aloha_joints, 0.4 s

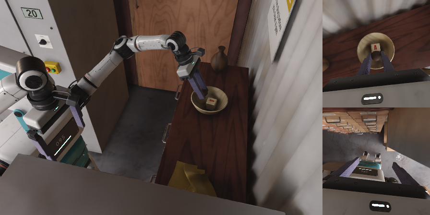R joints 169 8 -123 64 -15 115 -131, 297 -69 220, 0 0 -100, 0 -100 0, 128. L joints 141 53 -118 70 -75 84 14, 582 429 81, 50 0 -87, 0 -100 0, 36. Torso joints 401. Camera 752 -355 836, -29 62 -73, 91 40 -2
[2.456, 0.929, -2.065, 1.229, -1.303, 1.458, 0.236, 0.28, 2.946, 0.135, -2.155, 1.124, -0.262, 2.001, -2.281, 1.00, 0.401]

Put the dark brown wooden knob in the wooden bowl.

[2.461, 0.919, -2.065, 1.214, -1.298, 1.465, 0.230, 0.20, 2.942, 0.126, -2.154, 1.095, -0.262, 2.020, -2.285, 1.00, 0.356]
